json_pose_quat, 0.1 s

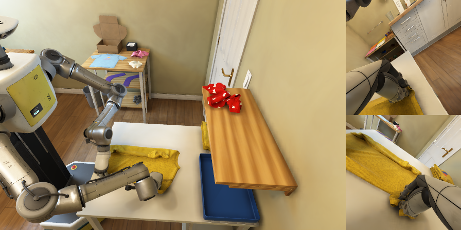R 694 -222 797, 1 0 -100, 20 98 0, 0, tips 19 50 131, 26 60 135, 5 59 134, -11 55 131. L 419 -168 797, 0 -1 -100, -10 99 -1, 0, tips 17 -41 134, 26 -54 136, 9 -55 136, -11 -52 132. Base. Camera 783 -682 1697, -1 76 -65, 100 5 4
{"right": {"position": [0.694, -0.222, 0.797], "rotation": [0.003, 0.100, 0.995, 0.001], "gripper": 0.000, "thumb": [0.019, 0.050, 0.131], "index": [0.026, 0.060, 0.135], "middle": [0.005, 0.059, 0.134], "ring": [-0.011, 0.055, 0.131]}, "left": {"position": [0.419, -0.168, 0.797], "rotation": [0.000, -0.052, 0.999, -0.004], "gripper": 0.000, "thumb": [0.017, -0.041, 0.134], "index": [0.026, -0.054, 0.136], "middle": [0.009, -0.055, 0.136], "ring": [-0.011, -0.052, 0.132]}, "base": [0.000, 0.000, 0.000]}

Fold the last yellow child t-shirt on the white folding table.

{"right": {"position": [0.694, -0.223, 0.791], "rotation": [0.002, 0.100, 0.995, -0.002], "thumb": [0.022, 0.080, 0.114], "index": [0.021, 0.037, 0.124], "middle": [0.005, 0.048, 0.130]}, "left": {"position": [0.419, -0.167, 0.793], "rotation": [-0.001, -0.052, 0.999, -0.004], "thumb": [0.022, -0.082, 0.112], "index": [0.018, -0.029, 0.123], "middle": [0.006, -0.042, 0.129]}}
